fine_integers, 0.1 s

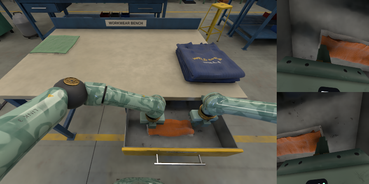R 422 -304 684, 0 1 -100, 1 -100 -1, 0. L 416 -63 682, 1 1 -100, -1 -100 -1, 0. Base. Head 0 52. Camera 186 0 1265, 62 0 -78, 0 -100 0
42246,-30389,68448,-31344,-92,12,0,41589,-6333,68154,-31314,137,-187,0,0,0,0,-11,8993

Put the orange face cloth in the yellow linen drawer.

42188,-30603,70691,-31353,-101,19,1500,41535,-5849,70402,-31305,122,-154,1500,0,-6,1,-11,8988
